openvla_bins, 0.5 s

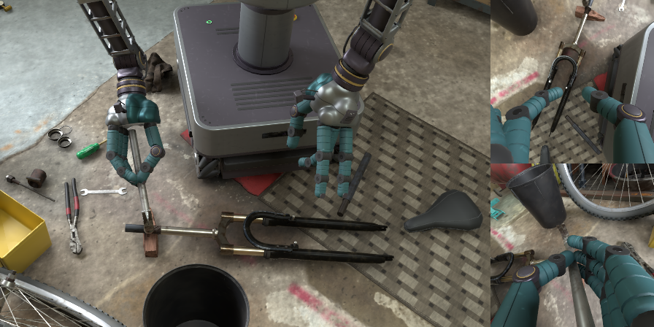R -305 34 1519, 11 98 -15, -98 13 15, 0, tips 0 -10 230, 37 2 231, 0 13 234, -37 14 237. L 146 -37 1421, -41 69 60, -37 -72 58, 40, tips 0 36 232, 37 -164 206, 0 -33 235, -37 -164 206. Camera 1402, 7 -64 -76

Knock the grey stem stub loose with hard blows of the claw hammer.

127 130 135 128 128 128 0 128 128 128 128 128 128 128 128 128 128 128 128 128 128 128 128 128 128 51 128 128 128 128 128 128 128 128 128 128 128 128
